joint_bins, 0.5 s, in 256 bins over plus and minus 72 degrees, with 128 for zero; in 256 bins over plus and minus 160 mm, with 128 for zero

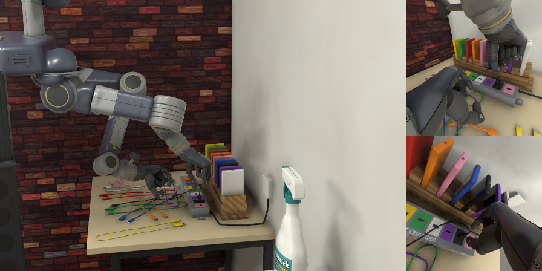R joints 24 78 -112 91 38 -77 101, 523 -113 93, -2 -8 -100, 95 -32 1, 8, tips 14 30 124, 16 62 125, 6 45 64, -10 43 58, -22 40 53. L joints -26 76 -137 86 33 -96 -171, 419 -74 74, 56 -31 -77, -73 -62 -28, 18, tips 17 -24 107, 17 -69 108, 6 -44 74, -10 -41 66, -21 -39 59. Torso joints 644. Base. Camera -71 -1752 739, 34 91 -26, 94 -35 -1

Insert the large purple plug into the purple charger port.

132 131 136 130 139 124 126 26 128 129 128 128 127 128 128 127 133 128 127 132 129 127 131 141 130 137 140 118 141 149 40 128 127 128 128 129 128 128 128 128 128 128 128 128 128 128 128 128 128 128
